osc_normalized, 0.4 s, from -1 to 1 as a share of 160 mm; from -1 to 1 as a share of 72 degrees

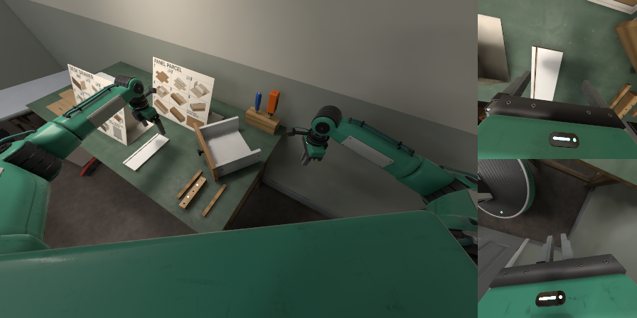R 463 -312 124, -4 0 -100, 99 -15 -4, 16. L 715 342 125, -2 0 -100, -58 -82 1, 107. Base. Head -6 55. Camera 127 -7 669, 56 -6 -83, -10 -100 0

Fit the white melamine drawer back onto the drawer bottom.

[0.000, 0.002, 0.002, 0.000, 0.000, 0.000, 0.72, 0.046, 0.175, -0.280, -0.008, -0.012, -0.007, -0.94, 0.000, 0.000, 0.000, 0.000, 0.000]
